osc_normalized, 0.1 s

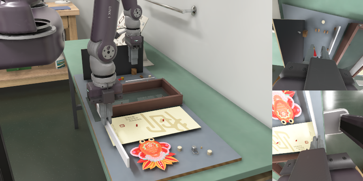R 242 -136 90, 0 0 -100, -100 -5 0, 5. L 476 299 109, 0 0 -100, 0 -100 0, 26. Base. Camera 100 -819 524, 30 85 -44, 94 -33 0

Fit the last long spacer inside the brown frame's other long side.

[0.053, 0.094, 0.047, -0.001, -0.005, 0.218, 1.00, -0.003, -0.001, 0.002, 0.000, 0.000, 0.000, 0.44, 0.000, 0.000, 0.000]
